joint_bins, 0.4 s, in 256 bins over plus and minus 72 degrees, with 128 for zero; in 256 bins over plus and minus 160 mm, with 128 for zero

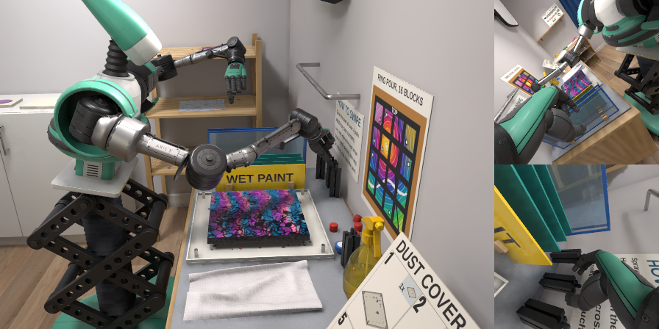R joints 75 11 -50 63 63 -56 -67, 711 25 108, 59 0 -81, 1 100 0, 46, tips 15 16 124, 24 77 125, 6 77 126, -10 41 66, -21 39 60. L joints 98 84 -70 109 140 -85 -65, 401 259 255, -1 -21 -98, 8 97 -21, 14, tips 15 -27 125, 15 -67 125, 6 -43 74, -10 -40 66, -21 -39 60. Torso joints 177. Base. Camera 415 -1202 613, 2 92 -39, 100 -3 -2

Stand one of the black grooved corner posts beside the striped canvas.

128 125 128 121 130 131 123 122 128 128 128 128 128 128 128 128 128 128 128 128 128 128 128 128 128 128 128 128 128 128 36 128 128 128 128 128 128 128 128 128 128 128 128 128 128 128 128 128 128 128
